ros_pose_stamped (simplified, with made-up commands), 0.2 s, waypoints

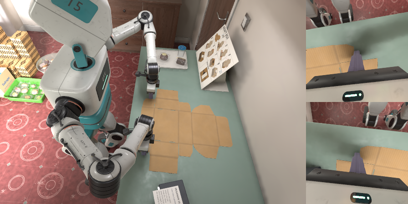R 359 -208 13, 0 -9 -100, 1 100 -9, 0. L 362 174 13, 0 8 -100, 0 100 8, 0. Base. Camera 387 -590 927, -1 62 -78, 100 8 5
right_pose: {position: {x: 0.3591, y: -0.2084, z: 0.0129}, orientation: {x: -0.007, y: -0.999, z: 0.044, w: 0.001}}
right_gripper: {position: 0.0000}
left_pose: {position: {x: 0.3623, y: 0.1739, z: 0.0128}, orientation: {x: -0.001, y: -0.999, z: -0.042, w: 0.002}}
left_gripper: {position: 0.0000}
base: {forward: 0.0000, left: 0.0000, turn_left: 0.000}

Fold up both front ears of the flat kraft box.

right_pose: {position: {x: 0.3596, y: -0.2007, z: 0.0189}, orientation: {x: -0.005, y: -1.000, z: 0.029, w: -0.001}}
right_gripper: {position: 0.0002}
left_pose: {position: {x: 0.3624, y: 0.1649, z: 0.0188}, orientation: {x: -0.003, y: -1.000, z: -0.025, w: 0.002}}
left_gripper: {position: 0.0002}
base: {forward: 0.0001, left: 0.0000, turn_left: 0.000}
